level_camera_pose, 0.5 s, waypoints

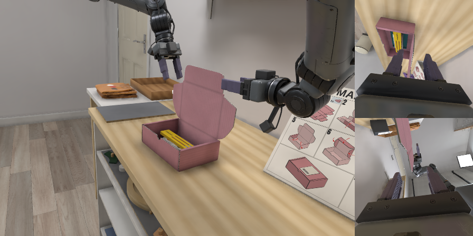R 167 147 712, -55 7 83, -83 0 -55, 60. L -6 187 981, 27 87 -41, 84 0 55, 48. Base. Camera 402, 2 34 94, 100 -6 0
R542537428445507583417500445060 L498547495527587459584500555048 B500500500

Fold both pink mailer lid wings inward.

R534538440444507582418500443060 L501558489528587459583500556048
